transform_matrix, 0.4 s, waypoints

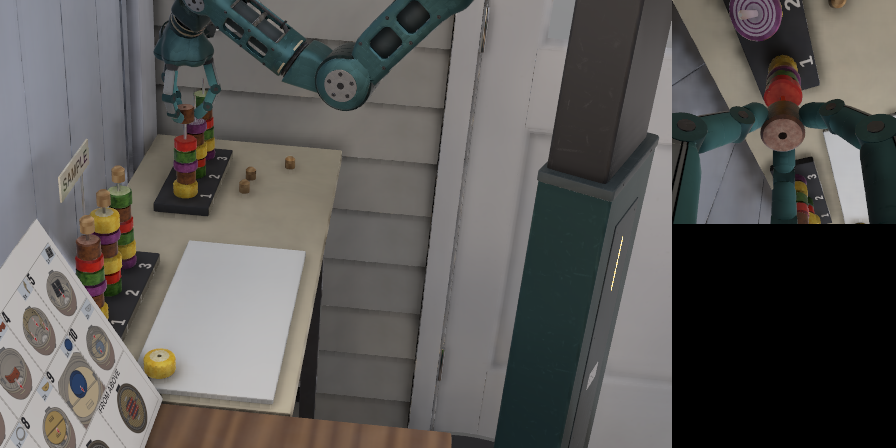R 584 78 183, 0 0 -100, -93 37 0, 27, tips 0 -23 152, 19 11 152, -19 11 152. Base. Camera -451 1400 894, 42 -77 -48, -86 -51 6
matrix: -0.368 -0.930 0.001 0.584 -0.930 0.368 0.001 0.078 -0.001 -0.001 -1.000 0.183; gripper: 0.027; thumb: 0.000 -0.023 0.152; index: 0.019 0.011 0.152; middle: -0.019 0.011 0.152
base: 0.000 0.000 0.000

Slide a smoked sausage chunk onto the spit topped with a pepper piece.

matrix: -0.368 -0.930 0.002 0.584 -0.930 0.368 0.001 0.078 -0.001 -0.002 -1.000 0.151; gripper: 0.013; thumb: 0.000 -0.018 0.150; index: 0.013 0.006 0.149; middle: -0.014 0.006 0.150
